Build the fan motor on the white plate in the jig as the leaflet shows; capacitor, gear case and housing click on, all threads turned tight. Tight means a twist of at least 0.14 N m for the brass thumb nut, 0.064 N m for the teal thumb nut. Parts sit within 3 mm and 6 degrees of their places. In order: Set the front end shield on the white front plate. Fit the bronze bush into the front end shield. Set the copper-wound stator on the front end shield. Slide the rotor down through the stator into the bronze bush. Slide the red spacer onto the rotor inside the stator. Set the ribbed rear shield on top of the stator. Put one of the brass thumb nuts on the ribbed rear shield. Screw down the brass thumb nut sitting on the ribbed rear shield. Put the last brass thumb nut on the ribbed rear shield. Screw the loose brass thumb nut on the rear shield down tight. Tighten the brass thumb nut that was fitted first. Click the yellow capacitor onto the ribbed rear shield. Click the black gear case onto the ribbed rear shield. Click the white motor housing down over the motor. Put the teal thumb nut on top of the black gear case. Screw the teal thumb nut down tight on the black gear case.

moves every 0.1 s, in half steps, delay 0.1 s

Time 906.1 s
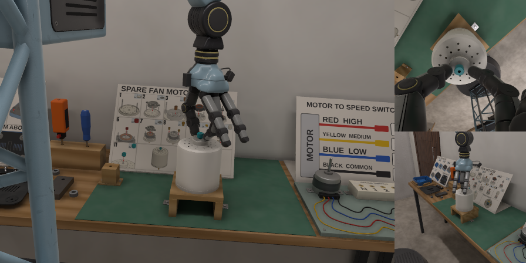C519 R511572462500600500562500422027t500474676i530624657m500524678r470625656e479394437

hold
hold
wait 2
Rt500504500m500496500
Rt500505500m500495500
Rt500505500m500495500
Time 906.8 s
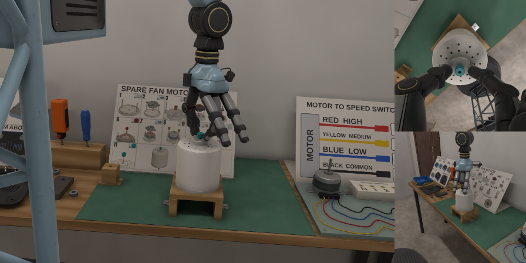C519 R511572462500600500562501421023t500475676i530624657m500522678r470625657e479394437

Rt500505500m500495500
Rt500505500m500495500
Rt500501500m500495500
Rt500502499m500497499r500499501
Rt500503499i500495505m500495498r500494505
Rt500505498i500493506m500494497r500493506
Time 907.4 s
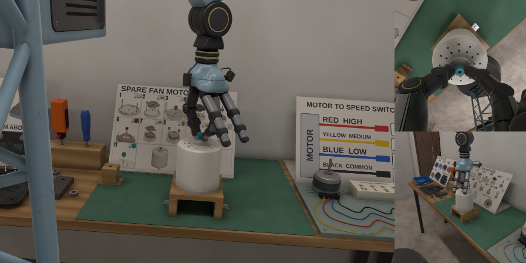C519 R511572462500600500562501421015t500479676i530624658m500517678r470623658e479394437

Ri500493506m500494498r500492506
Ri500495504r500493506
Ri500495503r500493505
hold
Ri500496503
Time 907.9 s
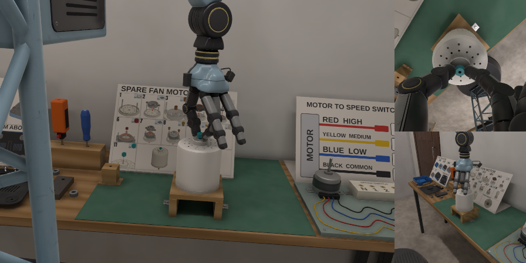C519 R511572462500600500562500421014t500480676i530613666m500517678r470612667e479394437

hold
hold
hold
hold
R500500500500506500500
R500500500500520500500
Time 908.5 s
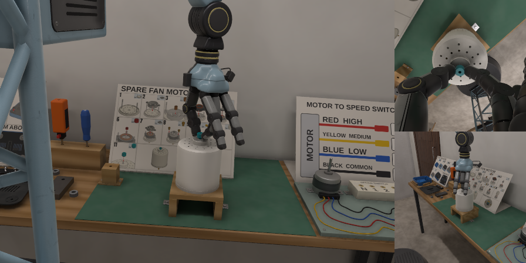C519 R511572462500600500561501420014t500480676i530612667m500517678r470611667e478394437

R500498500500528500500
R500498500500532500500r500499501
R502500499500532500500
R500500500500532500500
R500500500500530500500
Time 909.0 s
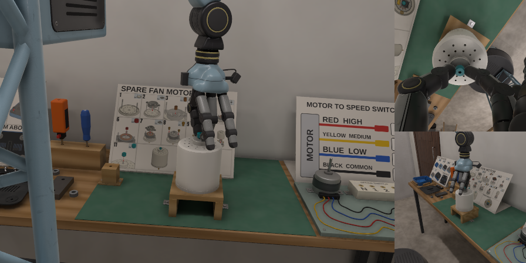C519 R511572462499600501536501407014t500480676i530612667m500517678r470611668e475395439

R500500500500530500500
R500498500500532500500
R500498500499532498500
R500500500499530498500
R500500500500530500500
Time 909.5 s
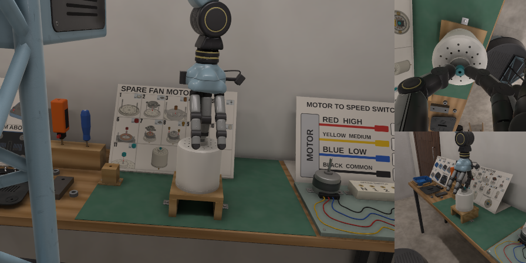C519 R511572462500600500508500400014t500480676i530612667m500517678r470610668e470396441

R502498499500532500500
R502500499500532500500
R500500500500532500500
R500500500500530500500
R500500500500530500500
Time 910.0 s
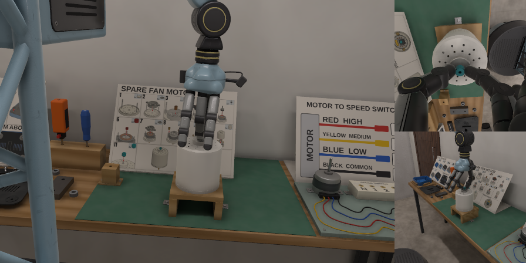C519 R511572462499600501479500402014t500480676i530612667m500517679r470610668e467398443

R500498500499532498500
R500498500499524498500
R500500500500512500500
hold
hold
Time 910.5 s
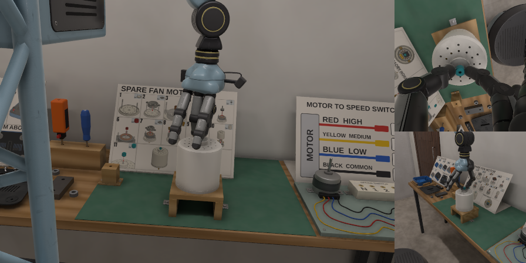C519 R511572462499600500463500407014t500480676i530612667m500517679r470610668e464399445

hold
R500498500500514500500
R500498500500544500500
R500500500499566498500
R500500500499572498500
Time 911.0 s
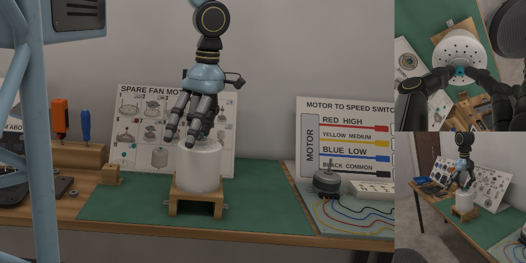C519 R511572462499600500439500421014t500480676i530612667m500517679r470610668e459400446

R500500500500572500500
R500500500500572500500
R500500500499570498500
R500500500499570498500
R500500500499572498500
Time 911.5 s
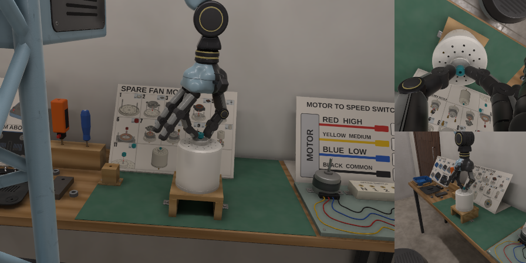C519 R510572461499600500403499475014t500481676i530612667m500517679r470610668e450405450

R502500499500572500500
R500500500500572500500
R500500500499572498500
R501500502499570498500
R498500501500570500500
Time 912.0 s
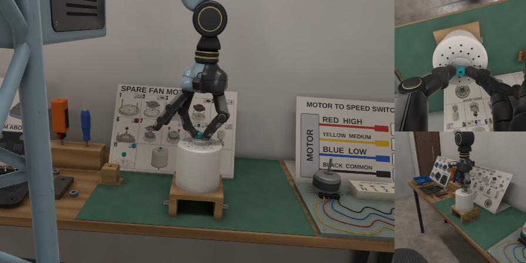C519 R510572462499600500408499540014t500481676i530612667m500518679r470610668e442410453

R500500500500572500500
R500500500499572498500
R498500501499572498500
R498500501500572500500
R501500502500570500500
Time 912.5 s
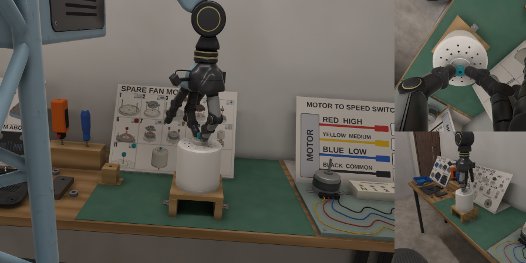C519 R510572462499600500453500588014t500480676i530612667m500517679r470610668e436414455

R501500502500570500500
R500500500499572498500
R500500500499572498500
R501500502500572500500
R500500500502572499500
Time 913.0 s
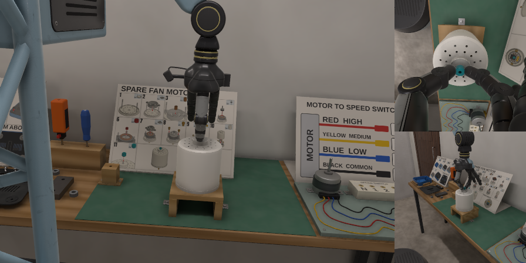C519 R510572462499600500517500598013t500480676i530612667m500517679r470610668e432418457

R500500500500572500500
R501500502500568500500
R501500502500544500500
hold
R500500500500502500500
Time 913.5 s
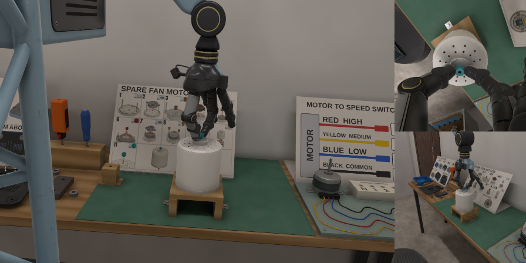C519 R510572462499600500560500580013t500480676i530612667m500517678r470610668e430420457

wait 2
Rt500503500m500495498
Rt500501500m500498499
Rt500500499m500501500
Rt500499499
Rm500501500
Rt500499500m500501500
Rt500497500m500503500
hold
Rt500498500i500502499r500502499
Rt500501500i500507495r500508494
Rt500501500i500509493r500510492
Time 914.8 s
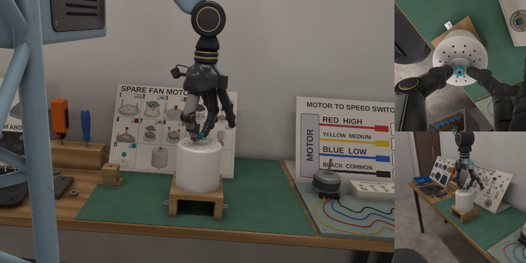C519 R510572462499600500560500580022t500476676i530615665m500521679r470613666e430420457

Rr500510492
Ri500505495r500507494
Ri500505496r500504496
Ri500505496r500502498
Rt500499500i500503497m500501499r500502499
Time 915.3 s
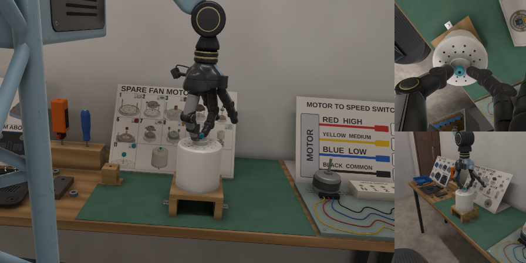C519 R510572462499600500560500580021t500477676i530621660m500521679r470623658e430420457

Rt500497500i500503497m500503499
hold
hold
R502500499500496500500i500501499
R503498498500468500500e519482495
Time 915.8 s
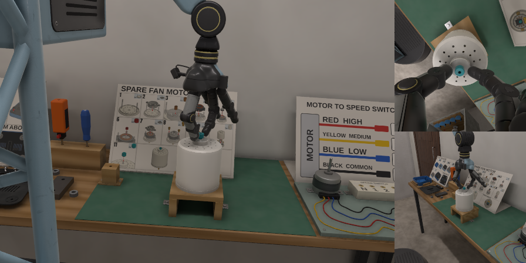C519 R510572462499600500559500581026t500474676i530624657m500524678r470625657e430420457

R504496499500434500500
R504496499500416500500
R502500499500414500500
R500500500500416500500e522484493
R502500499500416500500
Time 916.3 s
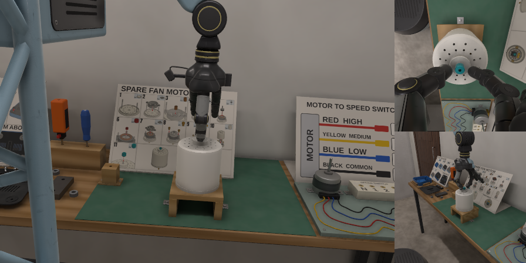C519 R511572462500600500493500600027t500474676i530625657m500524678r470625657e436415455

R502498499500414500500
R500498500498414501500
R497500500498414501500
R499502498500414500500e530478490
R500500500500414500500
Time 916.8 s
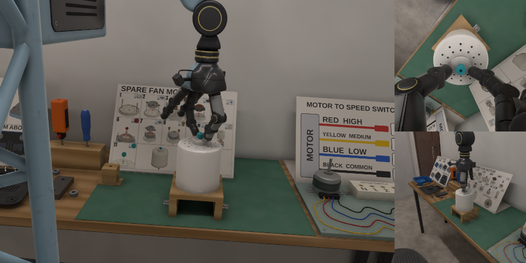C519 R511572462500600500424500564027t500474676i530625657m500524678r470625657e442410453

R500498500501412502500
R498500501501412502500
R500500500500412500500
R500500497498410501500e536478485
R499500498498408501500
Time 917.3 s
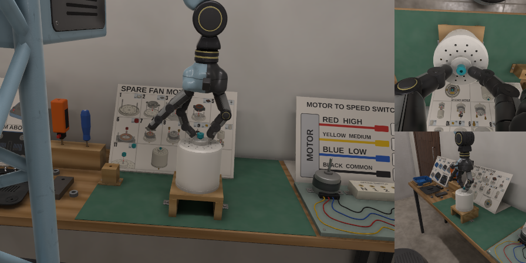C519 R511572462500600500401500488027t500474676i530625657m500524678r470625657e451404450

R500498500501406502500
R500500500501406502500
R500500500501404502500
R500500500498400501500
R500500500498396501500e554480476
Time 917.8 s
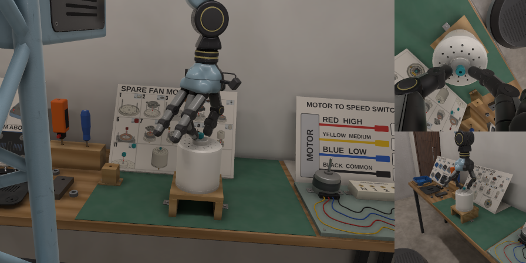C519 R511572462500600500447500415027t500474676i530625657m500524678r470625657e463399445

R498500501501392502500
R502498499501392502500
R502498499500392503500
R498500501500392503500
R498500501501412502500
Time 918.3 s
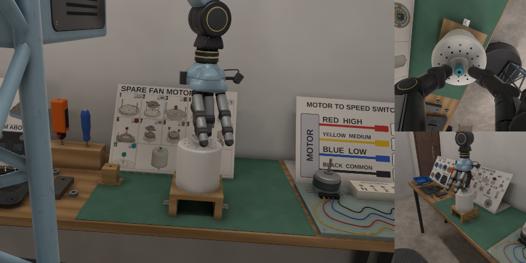C519 R511572462500600499544499410027t500474676i530625657m500524678r470625657e477395438

R500500500501454502500
hold
hold
hold
hold
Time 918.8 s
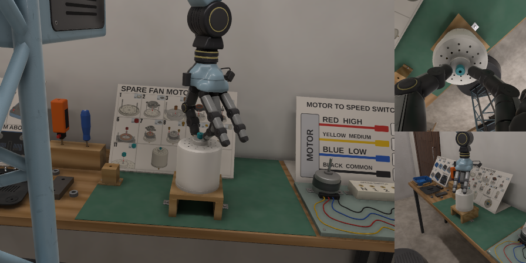C519 R511572462500600500561500421027t500474676i530625657m500524678r470625657e480394437

hold
Rt500501500m500499500
Rt500505500m500496500
hold
Rt500505500m500496500
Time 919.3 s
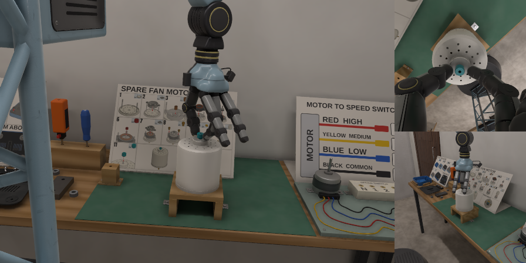C519 R511572462500600500561500420021t500477676i530625657m500521678r470625657e480394436

Rt500505500m500496500
Rt500499500m500496500
Rt500499500m500496500
Rt500501500m500499500
Rt500504499i500496503m500497499r500498502
Ri500493506r500495504
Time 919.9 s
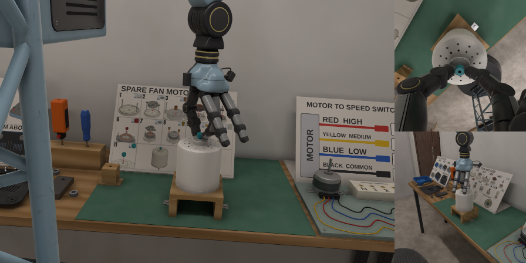C519 R511572462500600500561500420015t500479676i530624658m500517678r470624657e480394436

Rt500504499m500496499r500494505
Rt500504499i500494505r500495504
Ri500493505r500494505
Ri500493505r500494504
hold
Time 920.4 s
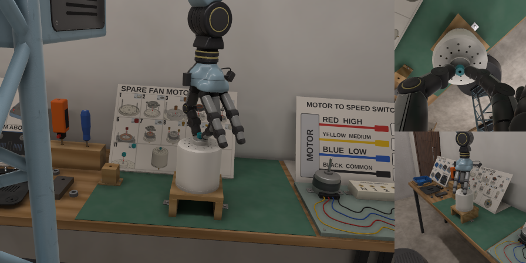C519 R511572462500600500561500420014t500480676i530613666m500517678r470615665e480394436

hold
Rr500497502
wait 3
R502500499500506500500
R502500499500518500500
R500500500500528500500
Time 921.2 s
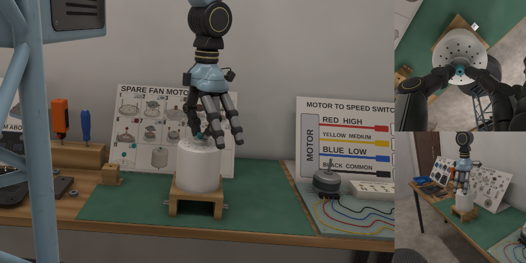C519 R511572462500600500558500419014t500480676i530611667m500517678r470610668e479394437

R500500500499530498500
R500500500499532498500
R500500500500532500500
R500500500500532500500
R500500500500530500500
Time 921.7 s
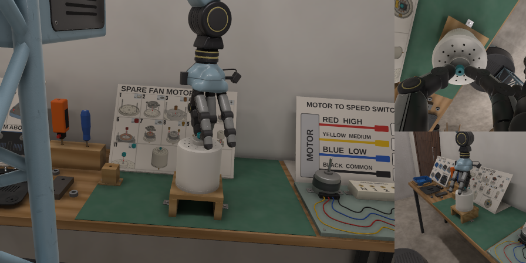C519 R511572462500600500532500405014t500480676i530611667m500517678r470610668e475395439

R500500500500530500500
R500500500502532499500
R500500500500532497500
R500498500499530498500
R500500500500530500500
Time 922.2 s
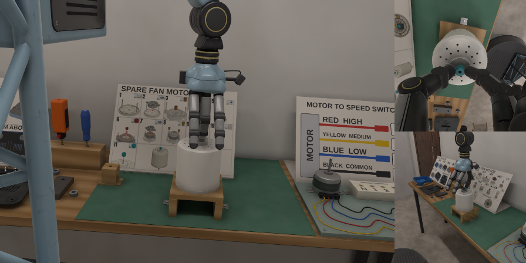C519 R511572462500600500504500400014t500480676i530611667m500517678r470610668e471396441

R500500500500532500500
R502500499500532500500
R500500500500530500500
R500500500500530500500
R500500500499532498500
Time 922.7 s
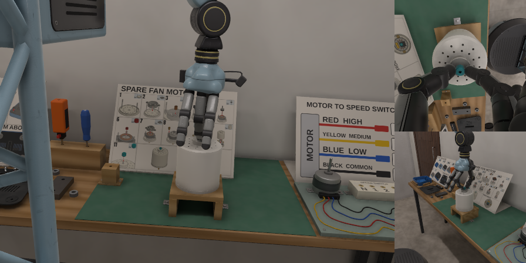C519 R511571462500600500475500403014t500480676i530611667m500518678r470610668e467397443

R500500500499526498500
hold
hold
hold
R498500501500514500500
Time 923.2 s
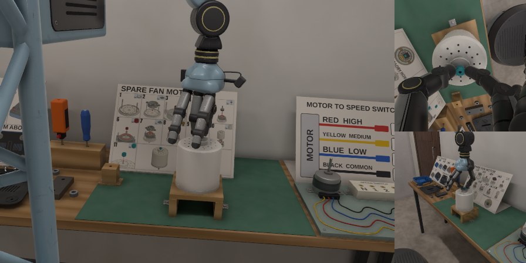C519 R511572462500600500462500408014t500480676i530611667m500518678r470610668e464398444

R500500500500542500500
R500500500500564500500
R500500500502572499500
R500500500500572497500
R500500500499570498500
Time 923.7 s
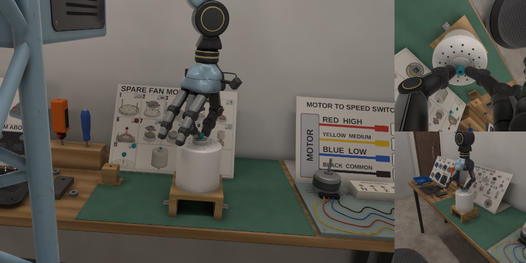C519 R511572462500600500424500435014t500481676i530611667m500518678r470610668e457401448

R500500500500570500500
R500500500500572500500
R500500500499572498500
R500500500499572498500
R500500500500572497500m500495498
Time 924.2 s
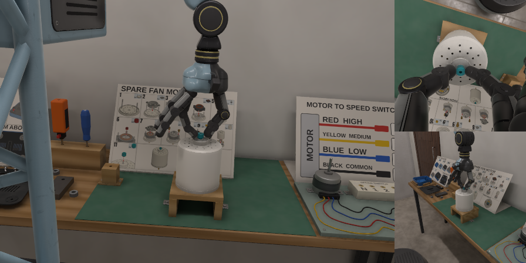C519 R510572462500600500400500495014t500481676i530611667m500518678r470610668e447407451

R500500500502570499500
R500500500500570500500
R500500500500572500500
R500500500499572498500
R500500500499572498500
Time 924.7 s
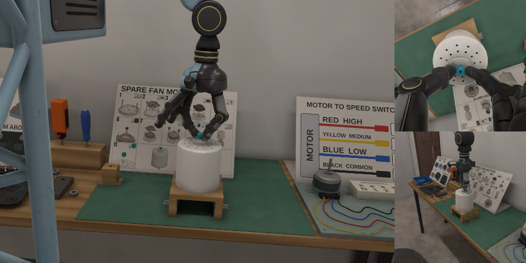C519 R510572462500600500419500558014t500481676i530611667m500518678r470610668e440411454

R500500500500572500500
R500500500502570499500
R502500499502570499500
R500500500500572500500
R500500500500572500500
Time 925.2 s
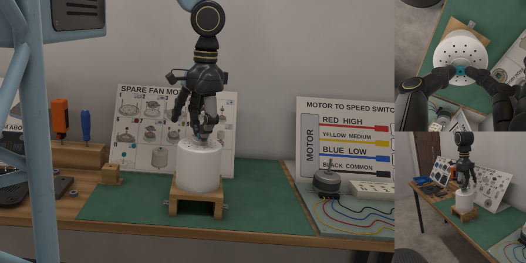C519 R510572462500600500471500596014t500481676i530611667m500518678r470610668e435415456

R501500502499572498500
R500500500499572498500
R500500500500572500500
R500500500502570499500
R500500500502568499500
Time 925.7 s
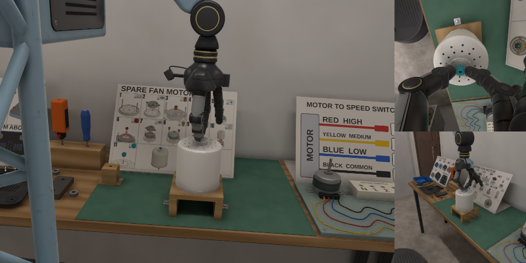C519 R510572462500600500537500593014t500481676i530611667m500518678r470610668e430419457

R500500500500548500500
hold
R500500500500504500500
hold
R500500500
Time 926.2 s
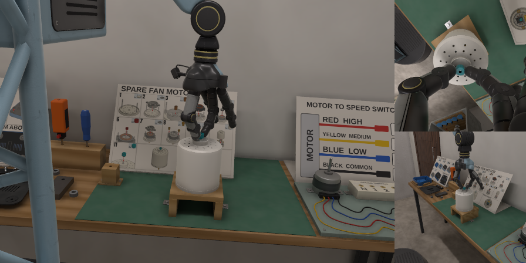C519 R510572462500600500562500579014t500481676i530611667m500518678r470610668e429420457

Rt500502499m500496498e496506501
Rt500501500m500498500
Rt500499500m500501500
hold
Rt500499500m500501500
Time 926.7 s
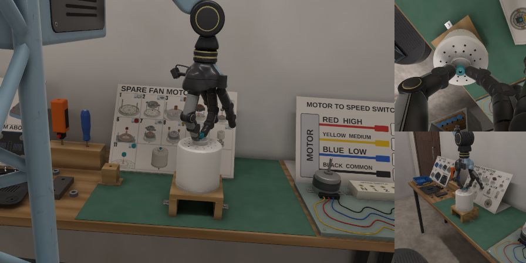C519 R510572462500600500561500579015t500480676i530611667m500519678r470610668e429421457

Rt500499500m500501500
Rt500497500m500503500
hold
Ri500504497r500504497
Ri500509494r500509494
Rt500499500i500510492r500511492
Ri500508493r500509493
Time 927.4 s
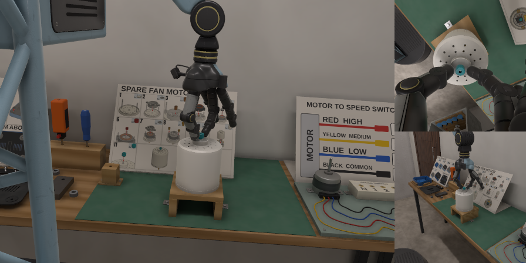C519 R510572462500600500561500579022t500477676i530618663m500522678r470617664e429421457

Ri500504496r500505495
Ri500503497r500504497
Ri500503497
Rt500499500
Rt500498500i500504497m500502500
hold
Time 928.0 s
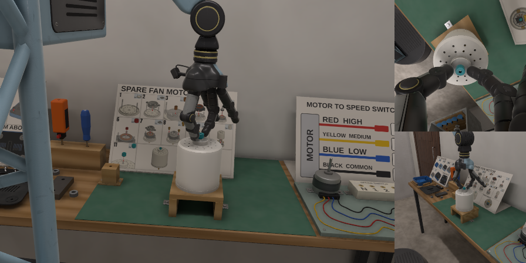C519 R510572462500600500561500579023t500476676i530616664m500522678r470625657e429421457

Rt500498500
R500500500500498500500i500505496
R503498500500472500500i500505496e522482496
R506498501498438501500
R507498500500420503500
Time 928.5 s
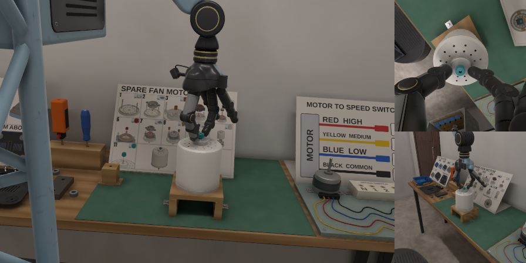C519 R510572462500600500550500587027t500474676i530623658m500524678r470625657e432418457

R503500500501416502500i500502498
R498500501501416502500
R499500498500416500500
R500500500500416500500i500503497
R500500500500416500500
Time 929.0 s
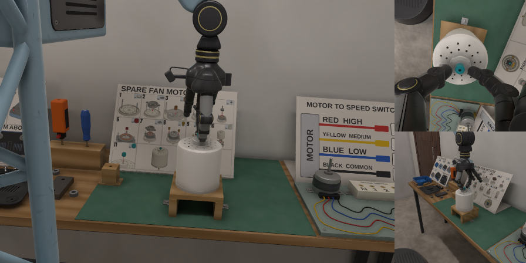C519 R511572462500600500475500597027t500474676i530623659m500524678r470625657e437414455

R500498500500414500500
R499500498498412501500e530478490
R500500500500412503500
R500500500501414502500
R502500499501414502500
